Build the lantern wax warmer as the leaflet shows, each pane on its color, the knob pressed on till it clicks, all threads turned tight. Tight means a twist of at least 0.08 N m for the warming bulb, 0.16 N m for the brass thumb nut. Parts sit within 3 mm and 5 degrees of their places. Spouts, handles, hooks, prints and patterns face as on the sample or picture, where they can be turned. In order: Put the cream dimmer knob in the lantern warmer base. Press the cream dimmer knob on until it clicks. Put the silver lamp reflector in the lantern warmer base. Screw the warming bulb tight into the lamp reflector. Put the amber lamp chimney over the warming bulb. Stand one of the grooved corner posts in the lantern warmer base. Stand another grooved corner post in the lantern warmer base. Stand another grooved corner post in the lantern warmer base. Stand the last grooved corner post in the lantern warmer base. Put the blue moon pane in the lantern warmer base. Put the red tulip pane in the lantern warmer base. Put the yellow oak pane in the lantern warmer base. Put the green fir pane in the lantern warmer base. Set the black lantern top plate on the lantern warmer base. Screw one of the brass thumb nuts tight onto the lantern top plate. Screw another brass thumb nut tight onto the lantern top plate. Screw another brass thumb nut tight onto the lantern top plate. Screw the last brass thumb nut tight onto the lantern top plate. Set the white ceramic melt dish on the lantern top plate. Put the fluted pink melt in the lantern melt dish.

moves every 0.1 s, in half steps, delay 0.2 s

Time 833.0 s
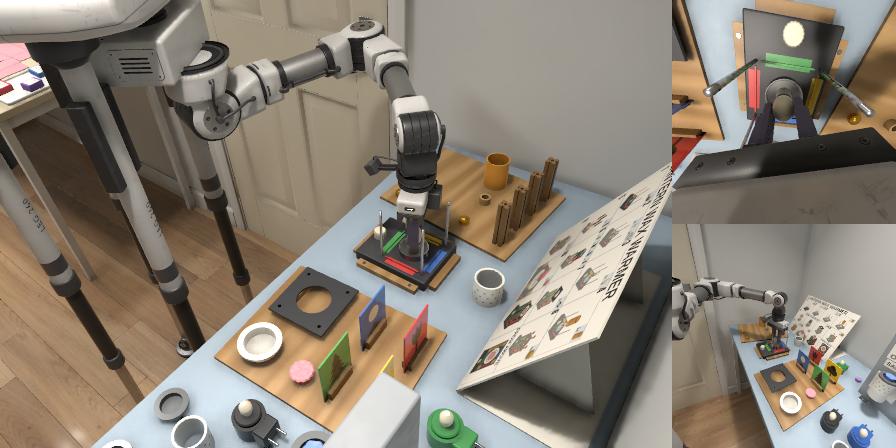C541 R526674431500600499538500592027e508615520

hold
R501500502500506500506
hold
hold
hold
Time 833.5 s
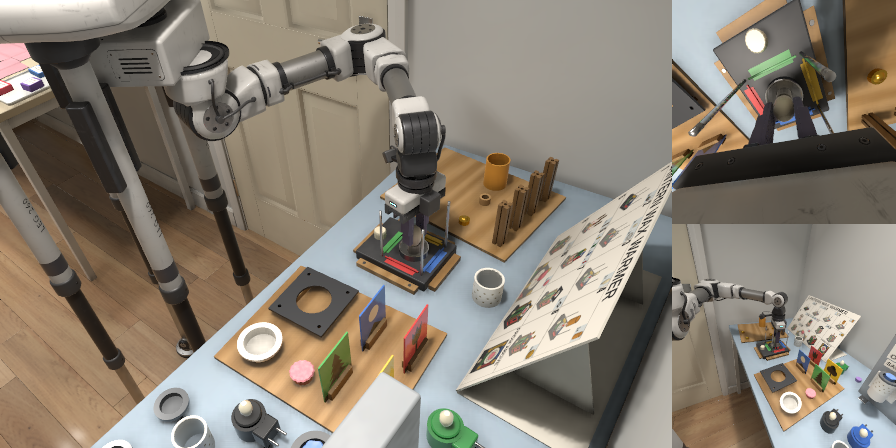C541 R526674431500600499576500565026e508616520

hold
R501500502502498499506
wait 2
R501500502500518500500
R501500502500536500500
R501500502500530500500
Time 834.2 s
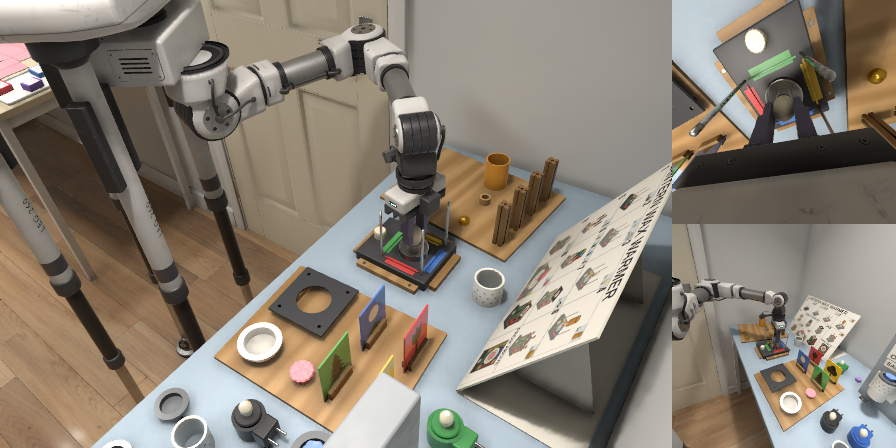C541 R526674431500600500577500564026e509616520

hold
hold
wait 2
R501500502502502499512
hold
hold
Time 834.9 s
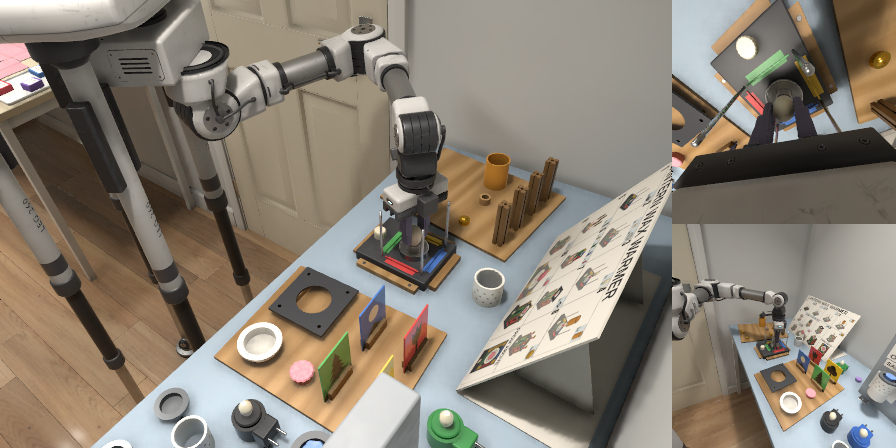C541 R526674431500600500586500551027e509616520

hold
hold
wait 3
R500486500
R500468500
R502442503
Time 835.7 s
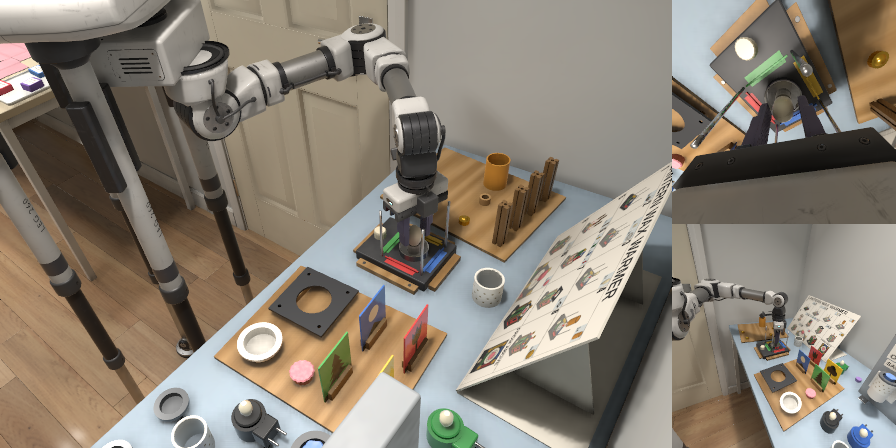C541 R526674431501600500586499551039e509616520

R506426508500496500531
R521432521500490500500
R538450537500482500500
R558474556500472500500
R570492570500466500500
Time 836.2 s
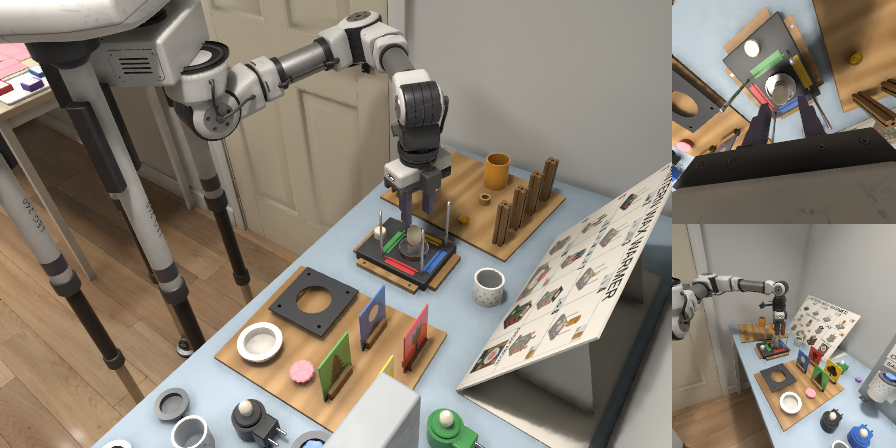C541 R528660433501600500585499553039e507609521

R575502576500464500500
R576502578500462500500
R578500576500462500500
R578500576500462500500
R578502576500464500500
